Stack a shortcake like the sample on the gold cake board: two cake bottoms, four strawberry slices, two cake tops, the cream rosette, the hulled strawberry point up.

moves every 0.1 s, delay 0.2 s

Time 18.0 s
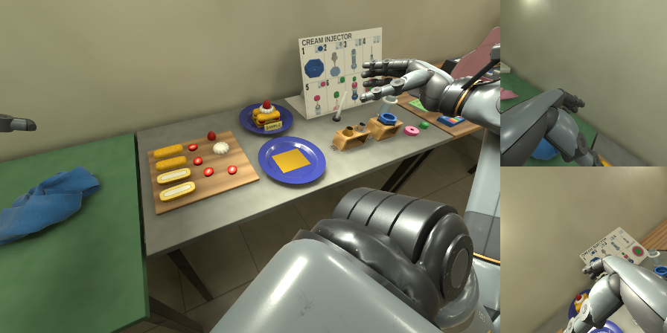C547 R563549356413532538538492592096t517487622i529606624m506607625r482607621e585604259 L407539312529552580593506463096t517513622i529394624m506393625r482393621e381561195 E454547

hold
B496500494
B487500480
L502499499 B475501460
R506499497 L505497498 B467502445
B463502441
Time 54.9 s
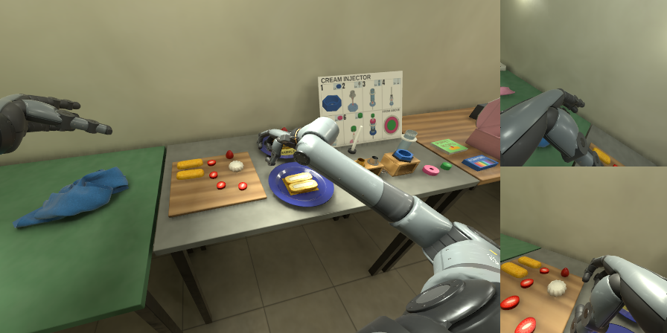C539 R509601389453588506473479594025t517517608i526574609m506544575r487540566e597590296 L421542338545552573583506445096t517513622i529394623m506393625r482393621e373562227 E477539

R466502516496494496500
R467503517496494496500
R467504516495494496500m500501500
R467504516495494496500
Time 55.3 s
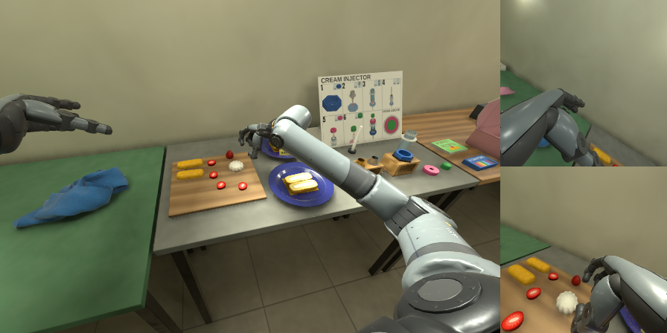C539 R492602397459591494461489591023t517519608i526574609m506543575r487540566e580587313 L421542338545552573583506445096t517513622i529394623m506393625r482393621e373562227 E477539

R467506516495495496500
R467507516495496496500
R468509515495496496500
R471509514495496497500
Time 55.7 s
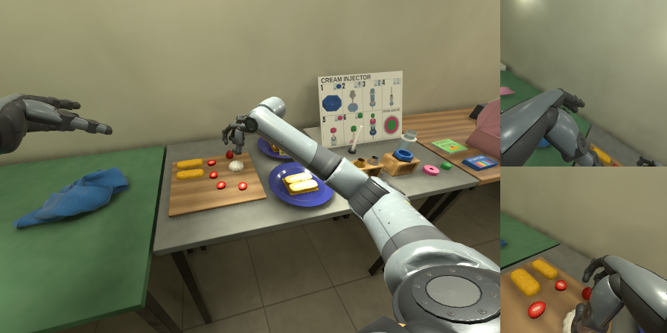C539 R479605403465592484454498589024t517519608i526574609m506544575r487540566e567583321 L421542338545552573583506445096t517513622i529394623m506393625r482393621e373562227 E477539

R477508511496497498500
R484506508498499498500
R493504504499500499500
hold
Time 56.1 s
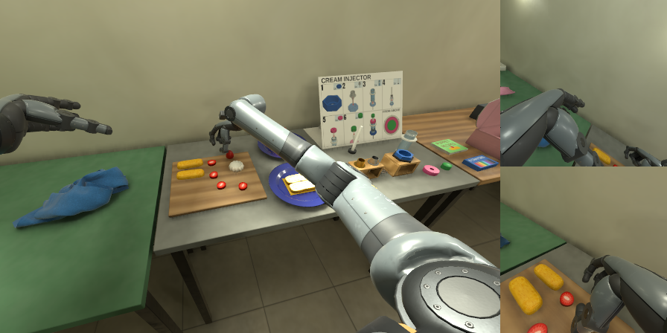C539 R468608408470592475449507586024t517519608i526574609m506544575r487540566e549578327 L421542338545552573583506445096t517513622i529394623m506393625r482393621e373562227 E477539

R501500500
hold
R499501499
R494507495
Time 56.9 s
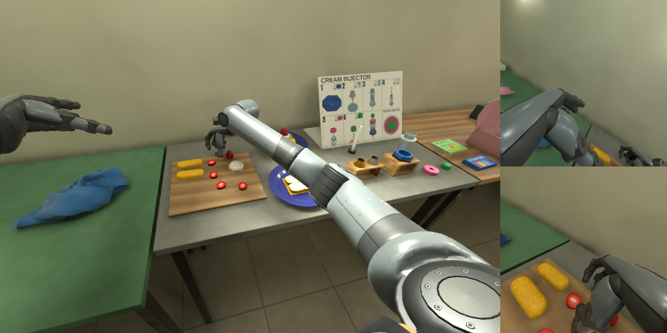C539 R463614406471592474449508586024t517519608i526574609m506544575r487540566e545579327 L421542338545552573583506445096t517513622i529394623m506393625r482393621e373562227 E477539

R499517499
R501512500
R500508500
hold
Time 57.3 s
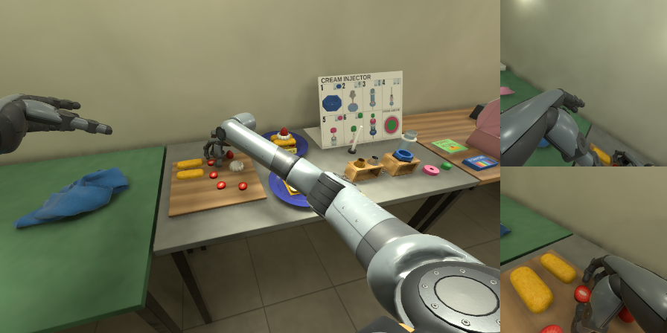C539 R462623404471592474449508586024t517519608i526574609m506544575r487540566e544583325 L421542338545552573583506445096t517513622i529394623m506393625r482393621e373562227 E477539

R500502500
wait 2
Ri500500501
R500503500t500503500i500498501
Rt500505500i500496501
Ri500495500
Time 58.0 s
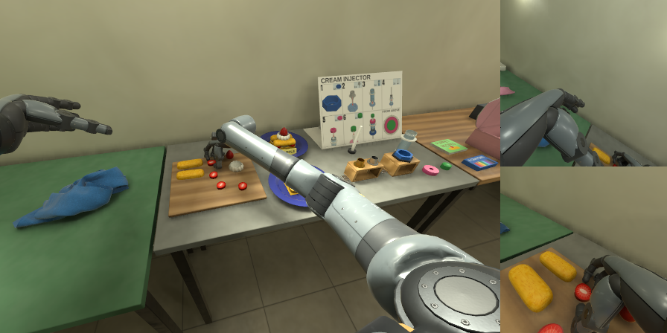C539 R462624405470592475449507586023t517519608i526573609m506544575r487540566e544584325 L421542338545552573583506445096t517513622i529394623m506393625r482393621e372562227 E477539

Ri500495500
Rt500502500i500496500
hold
Rt500503500
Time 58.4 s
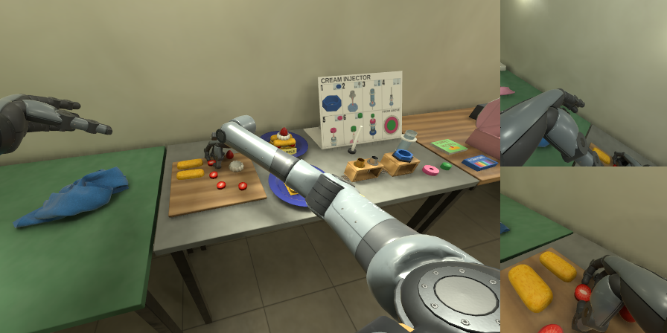C539 R462624405470592475449507586016t518523607i526568609m506544575r487540566e544584325 L421542338545552573583506445096t517513622i529394623m506393625r482393621e372562227 E477539

Rt500502500i500500501
Rt500501500i500498500m500500499
Rt500502500i500496499m500500497r500500497
Rt500503500i500495499
Rm500500497r500500497
Rt500503499m500500497r500500497
R500502500i500497499m500500497r500500497
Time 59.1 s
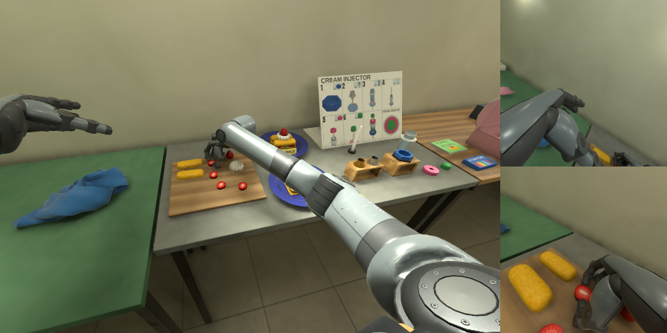C539 R462624405470592475449507586013t518525607i526565608m506544573r487540564e544584325 L421542338545552573583506445096t517513622i529394623m506393625r482393621e372562227 E477539

Rm500500497r500500497
R500501500t499500500i500499500r500501499
R500500500t499499501m500499500r500501501
R500499500m500499502r500500503
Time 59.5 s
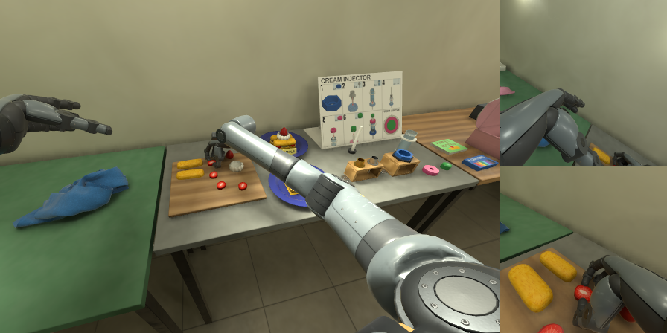C539 R462624404471592475449507586011t518527607i526564608m506544569r487540560e544584325 L421542338545552573583506445096t517513622i529394623m506393625r482393621e372562227 E477539

R500497500m500500503r500500503
R500495500m500500503r500500503
R500491500r500500502
R500486499
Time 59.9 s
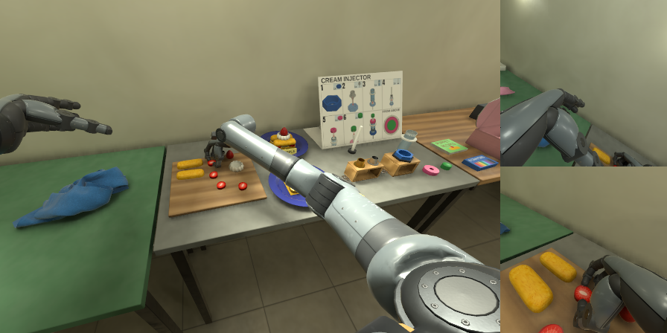C539 R462624404471592474449508586012t517525608i526565609m506544571r487541563e544583325 L421542338545552573583506445096t517513622i529394623m506393625r482393621e373562227 E477539

R500481499m500500501
R501480500r500500501
R501482500m500500501
R500489500
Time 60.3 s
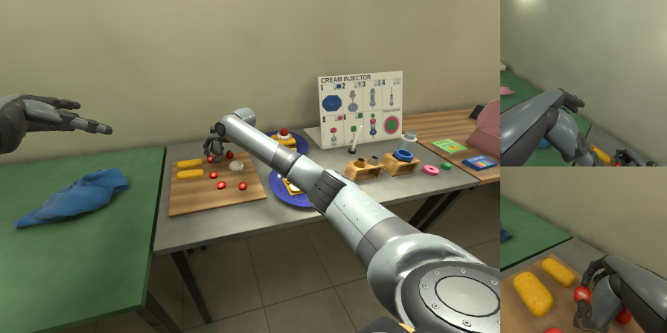C539 R462617404471592475449508586012t517525608i526564609m506543572r487541564e545582325 L421542338545552573583506445096t517513622i529394623m506393625r482393621e373562227 E477539

hold
Rm500500501
hold
hold
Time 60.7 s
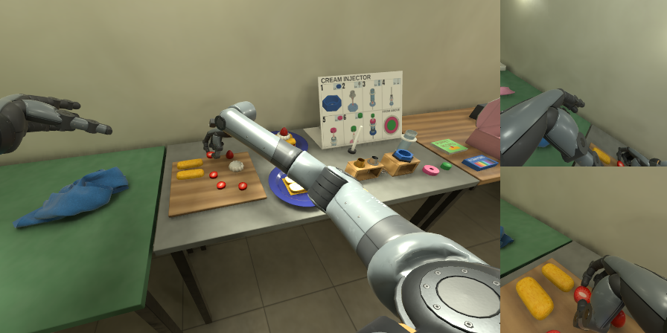C539 R462613404471592474449508586012t517525608i526564609m506543573r487541565e545580326 L421542338545552573583506445096t517513622i529394623m506393625r482393621e373562227 E477539

R513496497503504501500
R527492493506508502500e541512492
R537491490507511503500
R541491489507513504500
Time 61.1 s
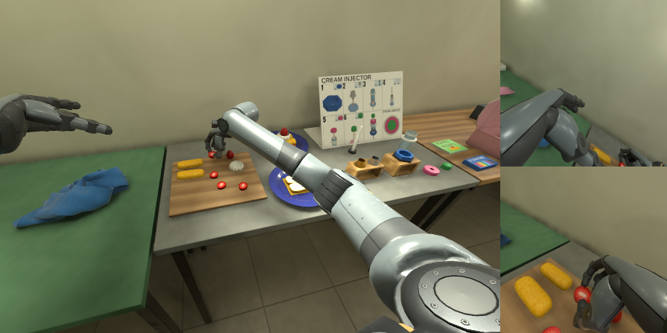C539 R466612404469593479453505588012t517525608i526564609m506543574r487541565e549581325 L421542338545552573583506445096t517513622i529394623m506393625r482393621e373562227 E477539

R540493489506514505500
R539495490505515504500
R538496490504516504500
R537496490503516504500
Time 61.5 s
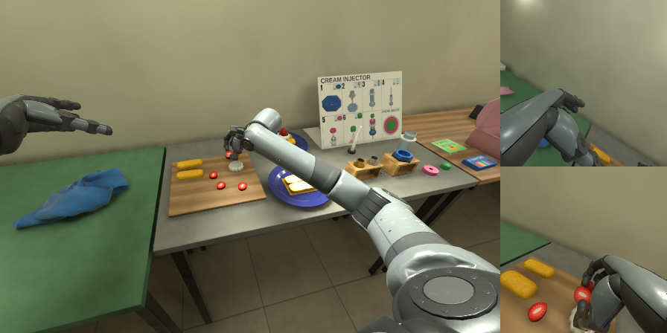C539 R482609400461592496472493596012t517525608i526564609m506543574r487541565e569588318 L421542338545552573583506445096t517513622i529394623m506393625r482393621e372562227 E477539

R536498491502516504500
R536499491501517504500
R536500491500517504500
R536501492499516504500
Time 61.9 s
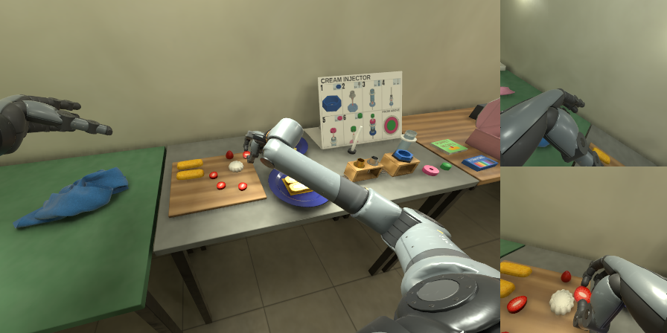C539 R501607395456589512501487599012t517525608i526564609m506543574r487541565e585594305 L421542338545552573583506445096t517513622i529394623m506393625r482393621e372562227 E477539

R536502492497516503500
R536502491496517502500
R537503491495517502500e513501484
R537504491495516501500e513500485
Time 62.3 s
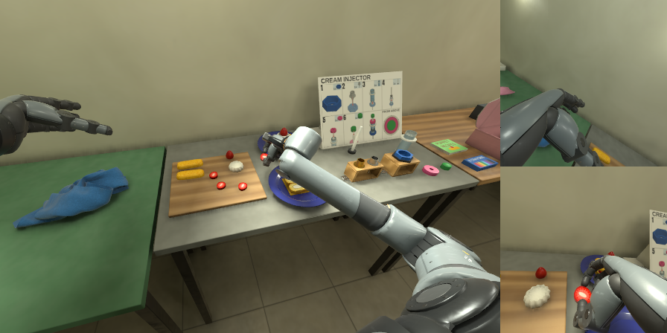C539 R515607392455587520523489597012t517525608i526564609m506543574r487541565e590597298 L421542338545552573583506445096t517513622i529394623m506393625r482393621e372562227 E477539

R538504491494516500500e511500487
R538505491492516500500e509499488
R540507491491515499500e509498489
R540508491491514498500e509497490
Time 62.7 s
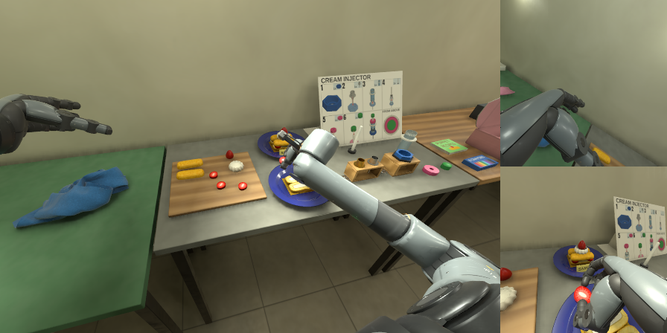C539 R532608388459588524547497588012t517525608i526564609m506543574r487541565e596597290 L421542338545552573583506445096t517513622i529394623m506393625r482393621e372562227 E477539

R534508493492511498500
R525507495494508498500
R514504497
hold
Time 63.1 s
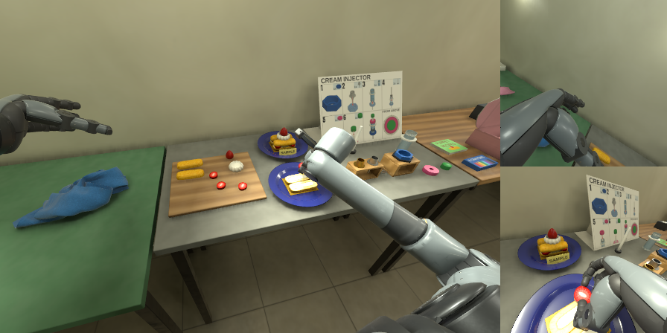C539 R548612384465591520562507578012t517525608i526564609m506543574r487541565e600596286 L421542338545552573583506445096t517513622i529394623m506393625r482393621e372562227 E477539

hold
hold
R500500500
R500500500500501500500
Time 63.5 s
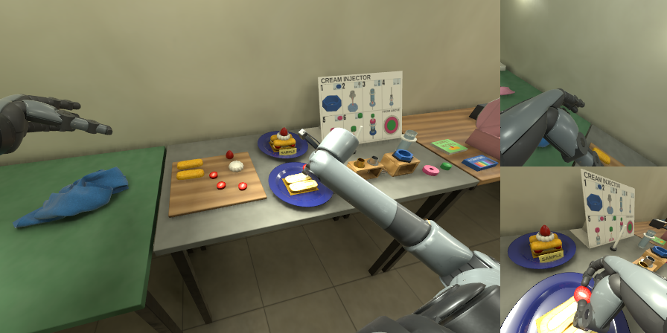C539 R550613384466592520564507576012t517525608i526564609m506543574r487541565e600596285 L421542338545552573583506445096t517513622i529394623m506393625r482393621e373562227 E477539

R500506500
R499516500
R499520500
R500517500
R501510500i500501500r500500501
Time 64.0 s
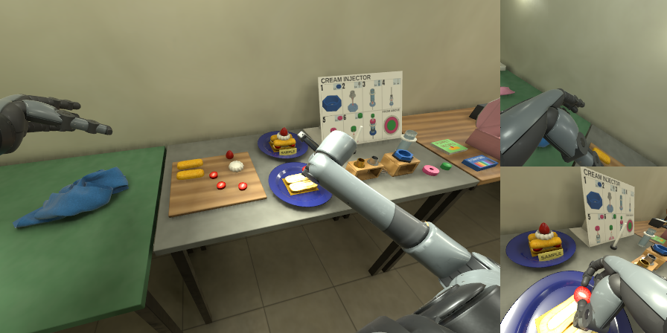C539 R550616384467592520565507576012t517525608i526564609m506543574r487541565e600597284 L421542338545552573583506445096t517513622i529394623m506393625r482393621e373562227 E477539

Rt500498500i500503501
Rt500496500i500506500m500500501
Rt500496500i500507500
Rt500497500
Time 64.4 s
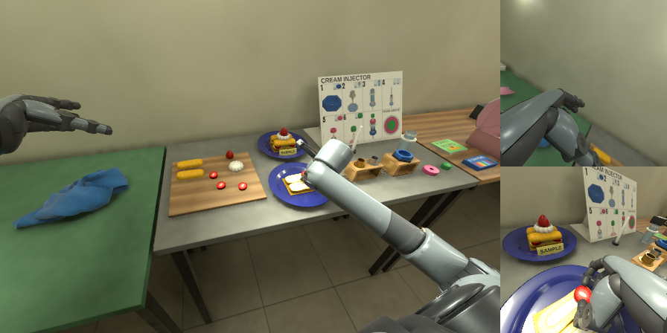C539 R550621384467592520565507576013t517525608i526565609m506543574r487541566e600599282 L421542338545552573583506445096t517513622i529394623m506393625r482393621e373562227 E477539

hold
hold
hold
R499490500500499500500
R499480500501497500500t500498500i500502500
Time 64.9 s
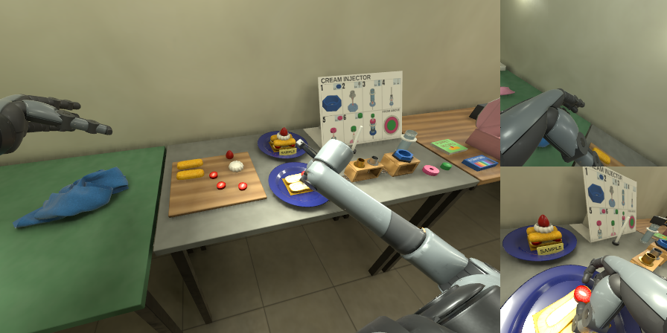C539 R550621384467592520565507576020t517521608i526572609m506543575r487541566e600599282 L421542338545552573583506445096t517513622i529394623m506393625r482393621e373562227 E477539

R495477499504492501500e507492499
R491479499507488501500i500501500
R486483499508485500500
R483488498508484500500
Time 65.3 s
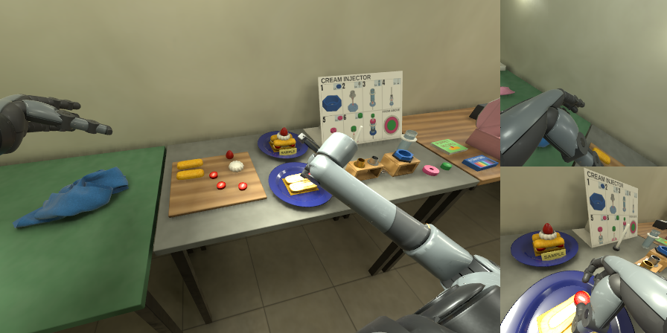C539 R549614384465591520560505580023t517519608i526574609m506543575r487541566e601596283 L421542338545552573583506445096t517513622i529394623m506393625r482393621e373562227 E477539

R482491498507484500500
R482492499506483499500
R482495499505483498500
R482496499505484498500
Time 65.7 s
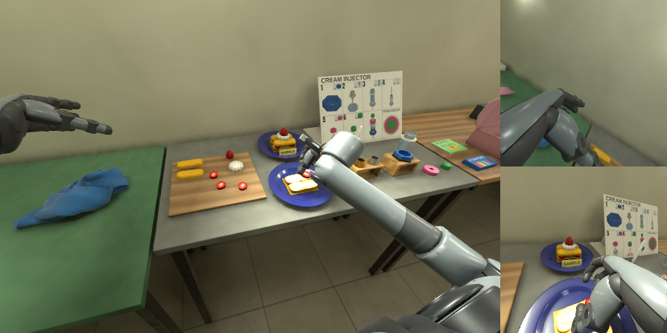C539 R541608383460589522540495592023t517519608i526574609m506543575r487541566e603595281 L421542338545552573583506445096t517513622i529394623m506393625r482393621e373562227 E477539

R483496498504484498500
R483497498504483498500
R483498499503483497500
R483498499502483497500e504485510
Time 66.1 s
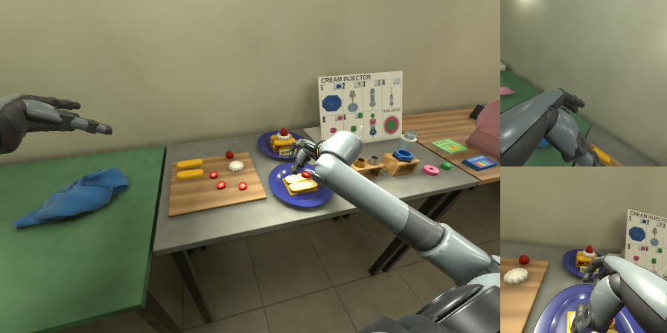C539 R533606383458589518515488598023t517519608i526574609m506543575r487541566e604593281 L421542338545552573583506445096t517513622i529394623m506393625r482393621e373562227 E477539

R483498499502483497500
R483499499501483496500
R483499499501483496500
R482499499500483496500
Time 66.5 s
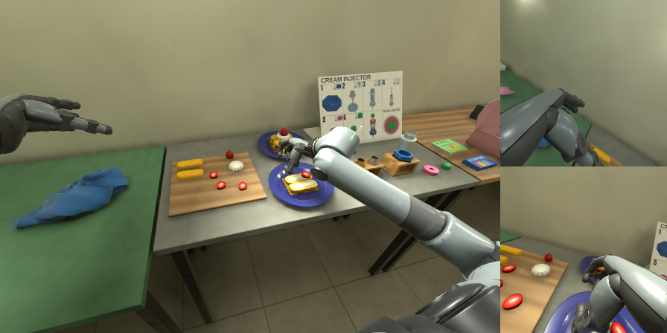C539 R526605382458590510488484598023t517519608i526574609m506543575r487541566e605588285 L421542338545552573583506445096t517513622i529394623m506393625r482393621e373562227 E477539

R482499499499483496500
R483500499499483496500
R483501499498484496500
R482501499497484496500
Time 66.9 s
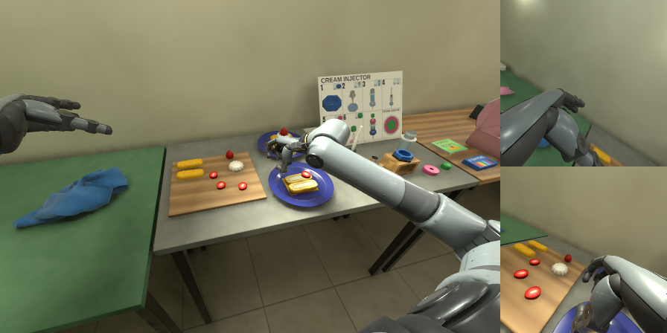C539 R518605381463593500462485591023t517519608i526574609m506543575r487541566e604582293 L421542338545552573583506445096t517513622i529394623m506393625r482393621e372562227 E477539

R481501499497483496500
R481502499496483496500
R480503499495484496500
R480503499494484496500
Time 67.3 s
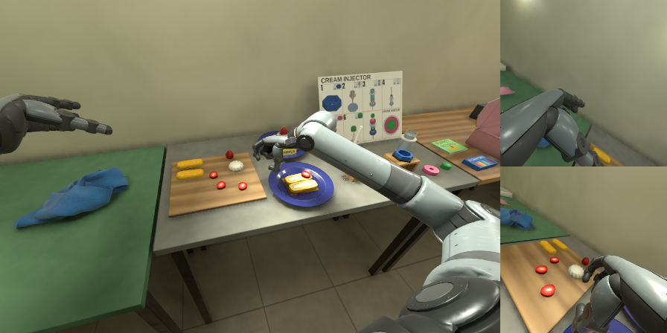C539 R510606380471595487439492579023t517519608i526574609m506543575r487541566e598580302 L421542338545552573583506445096t517513622i529394623m506393625r482393621e373562227 E477539

R479504498494485497500
R478505498493486498500
R481506498494488498500
R485505499495491498500
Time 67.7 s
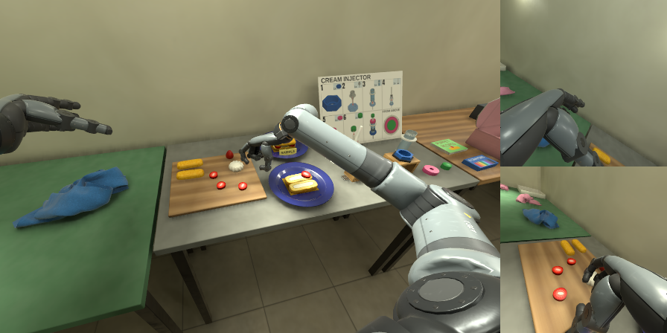C539 R501607379481594473421501562023t517519608i526574609m506543575r487541566e588580312 L421542338545552573583506445096t517513622i529394623m506393625r482393621e373562227 E477539

R492503499497495499500
hold
hold
hold
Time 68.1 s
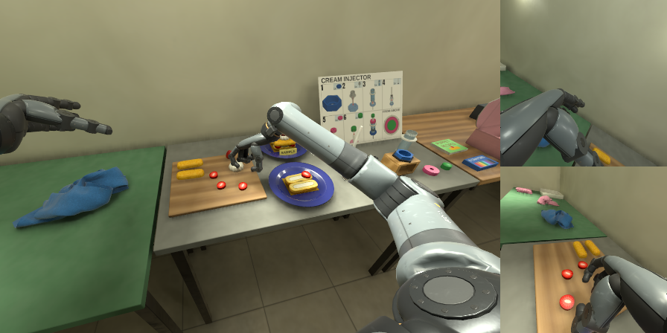C539 R495609378487592463413508549023t517519608i526574609m506543575r487541566e579580317 L421542338545552573583506445096t517513622i529394623m506393625r482393621e373562227 E477539

hold
hold
R497507493
R494515486
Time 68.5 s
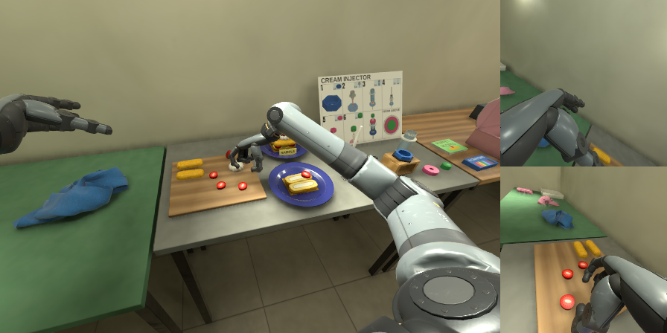C539 R495609378487592463413508549023t517519608i526574609m506543575r487541566e578580317 L421542338545552573583506445096t517513622i529394623m506393625r482393621e373562227 E477539

R494523485
R496527489
R498524494
R499518498
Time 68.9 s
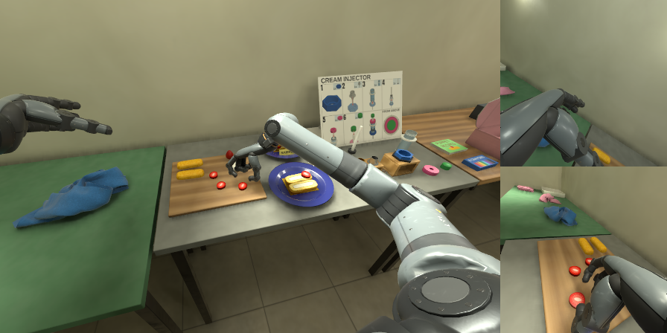C539 R493617373487592463413508550023t517519608i526574609m506543575r487541566e580583315 L421542338545552573583506445096t517513622i529394623m506393625r482393621e372562227 E477539

R500512500
R500508500
hold
hold
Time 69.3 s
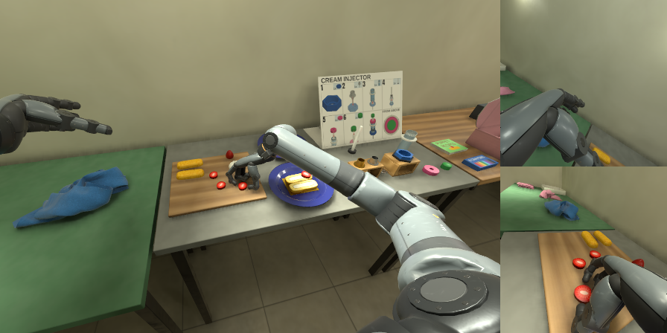C539 R492624372487592463413507549023t517519608i526573609m506543575r487541566e580587313 L421542338545552573583506445096t517513622i529394623m506393625r482393621e373562227 E477539

hold
Ri500501501
Rt501503500i500498501
Rt500505500i499496501
hold
Rt500503500i500495500
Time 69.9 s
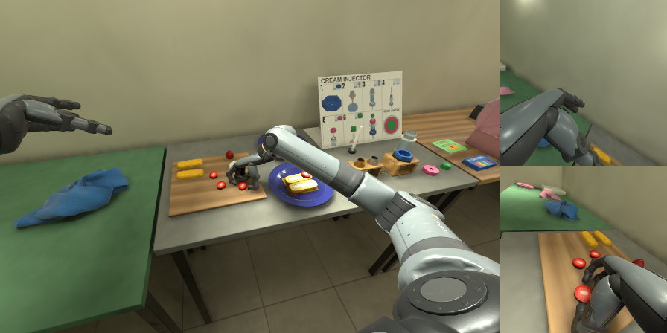C539 R492624373487592464413507550021t517520607i526573609m506543575r487541566e580587314 L421542338545552573583506445096t517513622i529394623m506393625r482393621e373562227 E477539

Rt500502500i500495500
hold
Rt500502500
Rt500500501i500500501
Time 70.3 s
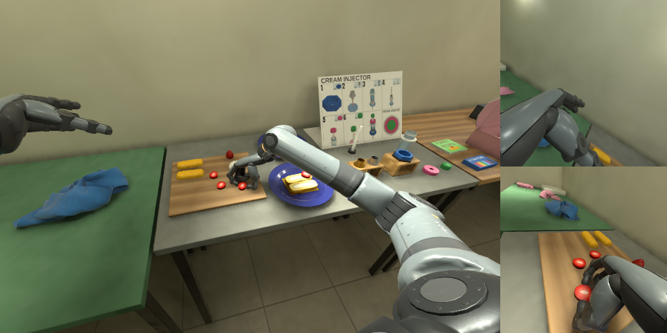C539 R492624373487592464413507550015t517524607i526567608m506543575r487541566e580587313 L421542338545552573583506445096t517513622i529394623m506393625r482393621e372562227 E477539

Rt500501500i500498500m500500499
Rt500503500i500496499m500500497r500500497
Ri500495499
Rm500500497r500500497
Rt500503499m500500497r500500497
Ri500497499m500500497
Rt500502500m500500497r500500497
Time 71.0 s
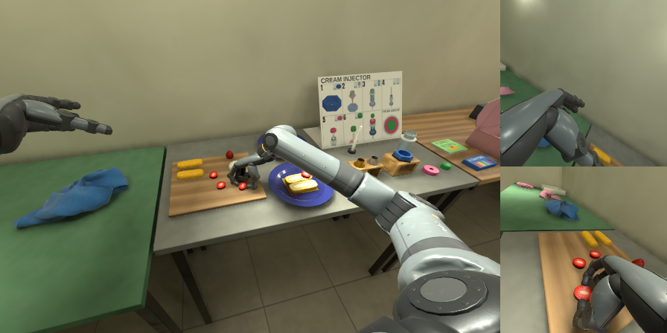C539 R492624373487592464413507550012t518526607i526564608m506543571r487541563e580587314 L421542338545552573583506445096t517513622i529394623m506393625r482393621e373562227 E477539

R501501500r500501498
R501500500i500498500r500501500
R500499500t500499501i500499501m500500501r500500502
R500497500m500500503r500499503
R500494500m500500504r500499504
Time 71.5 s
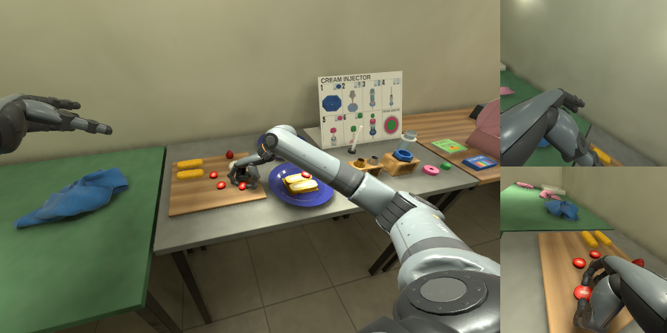C539 R493624372487592464413507550011t518527607i526564609m506544568r487542560e580587313 L421542338545552573583506445096t517513622i529394623m506393625r482393621e373562227 E477539

R500491500i500498499m500500504
R500486500r500500502
R500482499
R500480499m500500501r500500501
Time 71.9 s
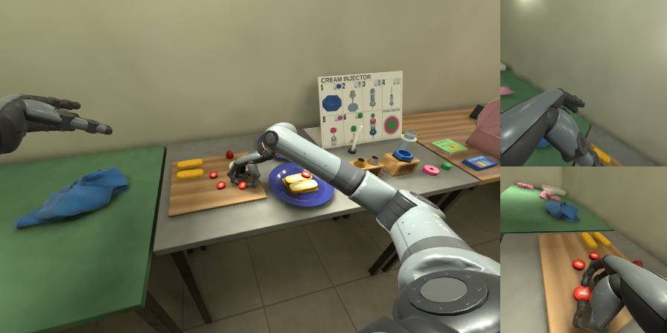C539 R493622372487592463413508549012t518526608i526564610m506543572r487540564e580586314 L421542338545552573583506445096t517513622i529394623m506393625r482393621e373562227 E477539

R500482500
R500489500
hold
hold
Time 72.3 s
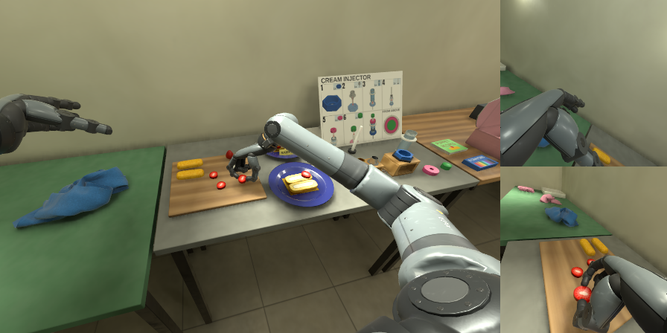C539 R493614372487592464413507550012t518526608i526564609m506543573r487541565e581583315 L421542338545552573583506445096t517513622i529394623m506393625r482393621e373562227 E477539

hold
R508496501503503501500
R517493503506507502500
R524492504507511503500e529493482
R527493504508514504500e531493478
